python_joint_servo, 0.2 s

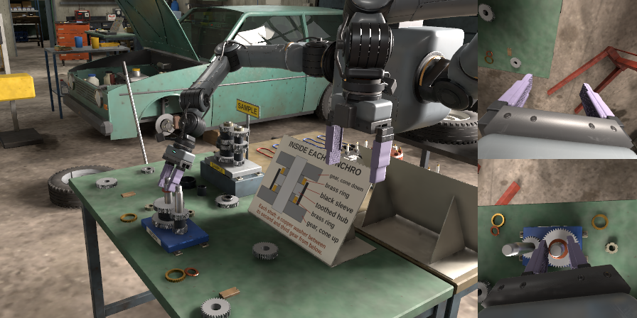R joints 86 70 -110 107 -39 -20 -71, 532 -373 155, 50 8 -87, 15 -99 0, 38. L joints 144 40 -139 95 -78 38 131, 500 343 446, 0 0 -100, 0 100 0, 94. Torso joints 552. Base. Camera 1099 861 732, -53 -78 -34, -83 56 1
right.servo_j([1.508, 1.227, -1.924, 1.866, -0.682, -0.347, -1.231])
right.gripper.move(0.038)
left.servo_j([2.511, 0.690, -2.427, 1.653, -1.368, 0.658, 2.294])
left.gripper.move(0.094)
torso.move(0.552)
base.move(0.000, 0.000, 0.000)

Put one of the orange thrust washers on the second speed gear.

right.servo_j([1.468, 1.201, -1.964, 1.827, -0.598, -0.356, -1.258])
right.gripper.move(0.000)
